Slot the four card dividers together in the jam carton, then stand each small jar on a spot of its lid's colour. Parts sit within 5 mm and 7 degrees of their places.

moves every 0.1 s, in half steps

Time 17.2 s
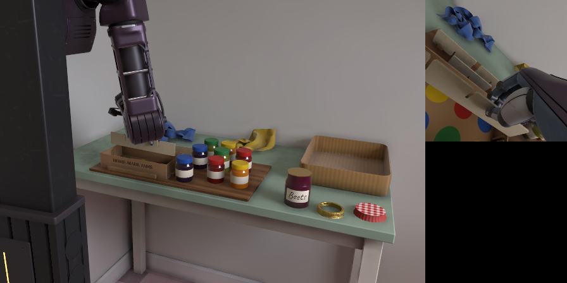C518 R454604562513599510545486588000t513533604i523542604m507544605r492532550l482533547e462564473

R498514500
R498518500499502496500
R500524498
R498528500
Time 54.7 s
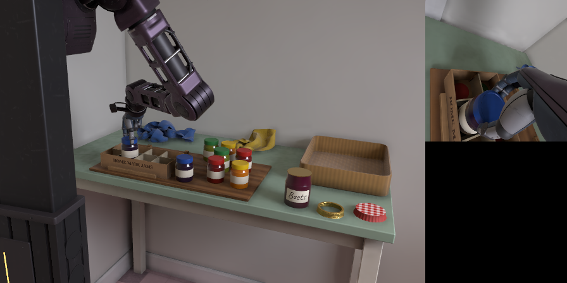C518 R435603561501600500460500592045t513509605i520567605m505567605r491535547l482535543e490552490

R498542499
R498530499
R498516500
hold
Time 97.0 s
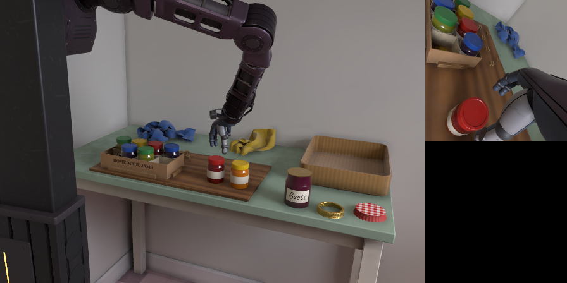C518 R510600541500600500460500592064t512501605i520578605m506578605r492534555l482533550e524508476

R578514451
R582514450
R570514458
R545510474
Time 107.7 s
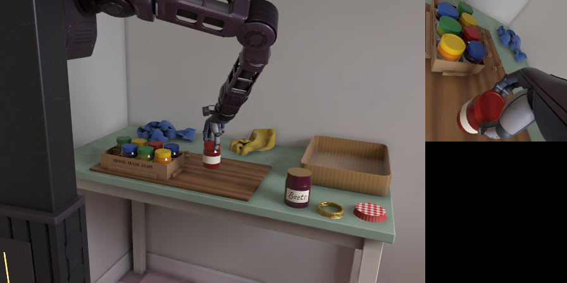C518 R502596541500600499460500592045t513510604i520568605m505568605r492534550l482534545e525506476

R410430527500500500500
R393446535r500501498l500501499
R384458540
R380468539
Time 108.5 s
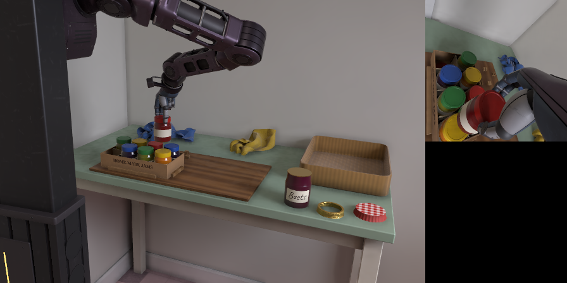C518 R461581554500600500460500592045t513510604i520568605m505568605r492535548l482535543e521517489

R377474537e450544595
R375474538e441542600
R377478537e430542598
R377492537e418544593
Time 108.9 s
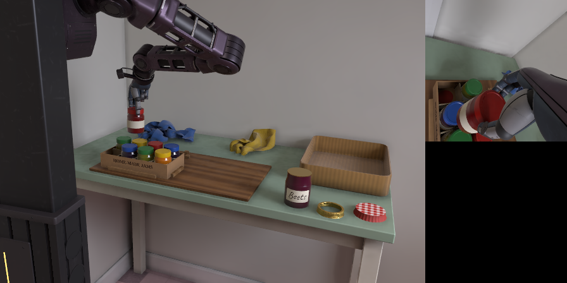C518 R438576561500600500460500592045t513510604i520568605m505568605r492535548l482535543e510526507

R384510538e411544582
R402548529e415550555
R429580520e430552526
R459592510
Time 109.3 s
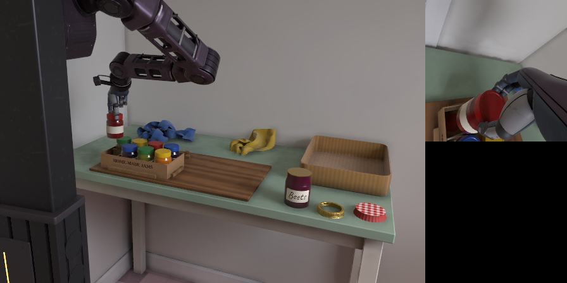C518 R421586567500600499460500592045t513510604i520568605m505568605r492535548l482535543e494535518

R484580504
R498552499
hold
hold
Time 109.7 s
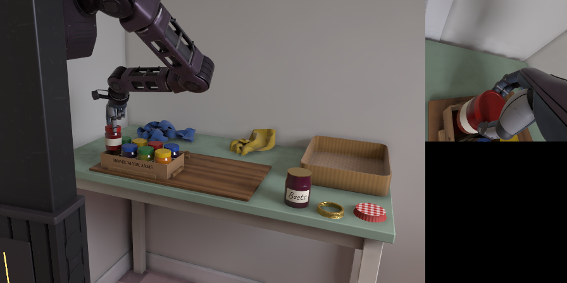C518 R420594567500600500460500592045t513510604i520568605m505568605r492535548l482535543e490540517

hold
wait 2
R500500500
R502500500
hold
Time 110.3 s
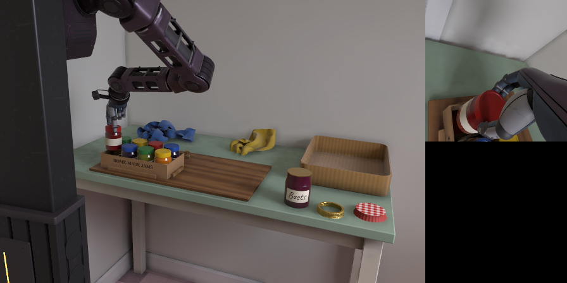C518 R421594567500600500460500592045t513510604i520568605m505568605r492535548l482535543e491540517

hold
hold
R498506499501500498500e493494496
R495516497503500495500e488498495
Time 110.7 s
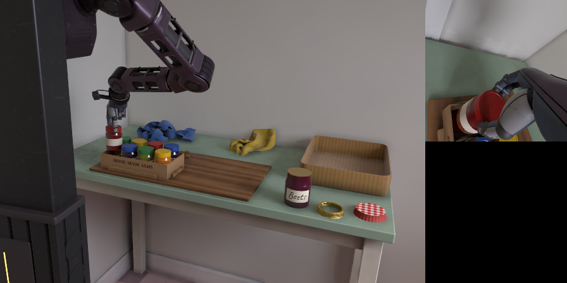C518 R421595567500600500460500592045t513510604i520568605m505568605r492535548l482535543e491539517

R495530497
R498542499
R500552500
R500558498
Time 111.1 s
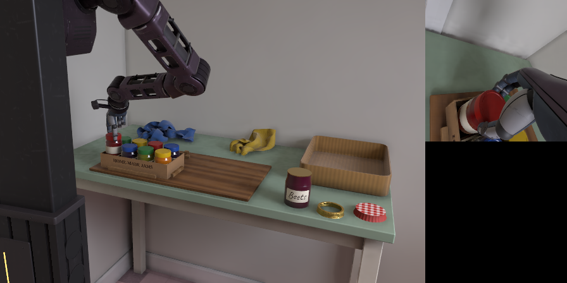C518 R420603567502600501460500592045t513510604i520568605m505568605r492535548l482535543e488541515

R500550498
R500534498
R500518500
hold
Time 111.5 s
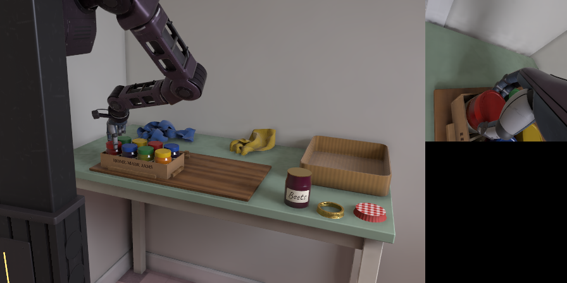C518 R421609567502600501460500592045t513510604i520568605m505568605r492535548l482535543e486544513

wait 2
R498502500t501512499i499494500m500494499r500501500
Rt500501500i500499500m500499500r500500499
Rt500498500i500502500m500502500r500499500
R500500498t500496500i500504500m500504500r500499500
R500492498t500490500i500511500m500511500r500500502l500500501
R500478498t500488500i500512500m500513500r500499503l501498502
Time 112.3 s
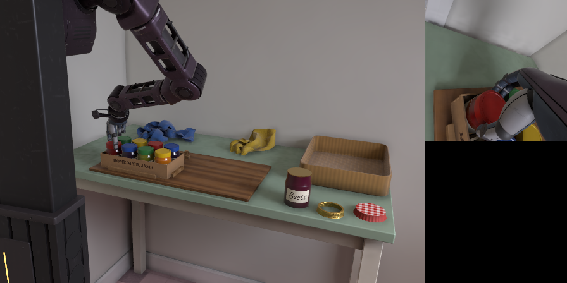C518 R420608566502600501460500592055t513505605i520573606m505573605r492534548l482535544e486544513

R500450498t500492500i500508500m500508500r500500506l500499502
R499424496i500502500l500499504e525470516
R498402482t500501500r500500503e531464517
R495396470r500500502l501499503e529464515
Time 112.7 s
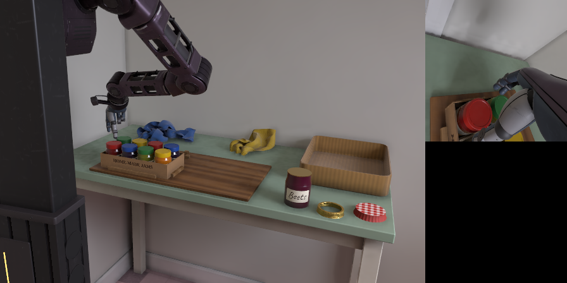C518 R420595565502600501460499592071t513497605i520581606m506581605r492534553l482533547e490540515

R495410462r500500502l501499503
R494432467l500500501
R497466478l500500501
R496486491
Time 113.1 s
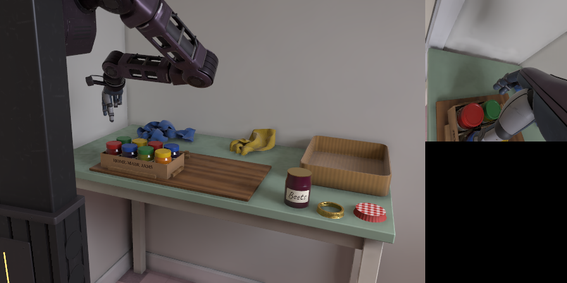C518 R420581559502600501460499592070t513498605i520581606m506581605r492534555l482533549e493536516

R498500499
hold
hold
hold
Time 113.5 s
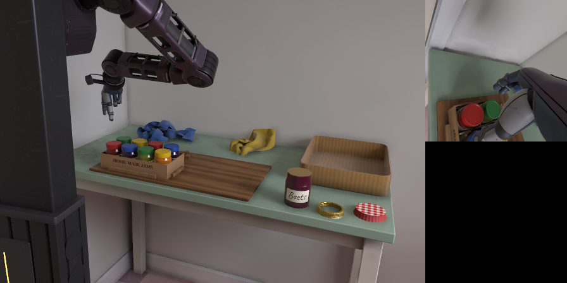C518 R419581559502600501460500592070t513498605i520581606m506581605r492534555l482533550e493536516

hold
R498502500
hold
hold
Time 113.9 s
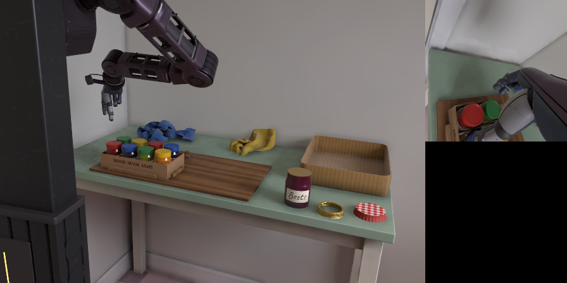C518 R419581559502600501460500592070t513498605i520581606m506581605r492534555l482533550e493536516

R498502500
done
